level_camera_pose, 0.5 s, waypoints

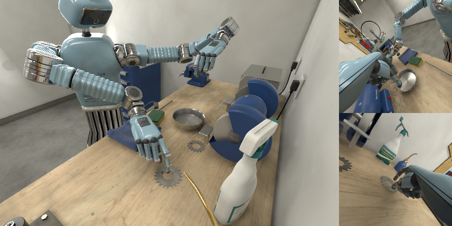R -29 421 386, 10 98 -19, 46 -22 -86, 0, tips 21 97 119, 25 145 127, 7 69 82, -9 63 72, -21 60 62. L 153 237 741, 0 100 0, 69 0 72, 12, tips 17 -63 127, 16 -114 128, 7 -70 82, -10 -63 72, -21 -61 62. Camera 447, 1 52 85, 100 -3 0
R493605347510598481546478414000t500500500i500500500m500500500r500500500l500500500 L538559435500600500569500572012t500500500i500500500m500500500r500500500l500500500

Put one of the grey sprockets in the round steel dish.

R493610349t500500499i500499500l501500500 L538559435500600500569500572010t499498500m500501500l501500499
